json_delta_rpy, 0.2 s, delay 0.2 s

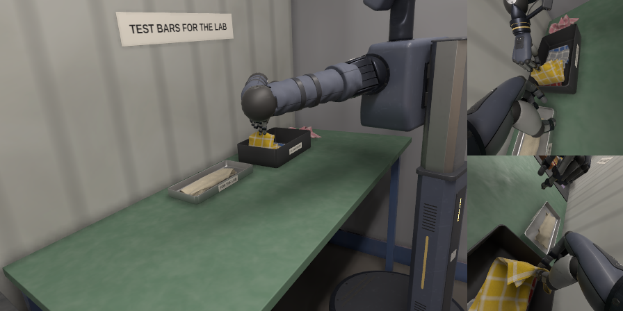R 603 132 140, 15 15 -98, -26 96 11, 0, tips 14 29 124, 18 45 123, 6 45 63, -10 43 56, -22 42 50. L 448 252 203, 0 0 -100, -76 66 0, 20, tips 15 -23 124, 15 -72 126, 7 -43 74, -10 -41 66, -22 -39 60. Base. Camera -492 1146 530, 75 -58 -31, -63 -77 -9

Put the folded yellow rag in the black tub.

{"right": {"position": {"x": 4.0, "y": -12.7, "z": -9.1}, "rotation": {"roll": 1.6, "pitch": 0.4, "yaw": 0.9}}}
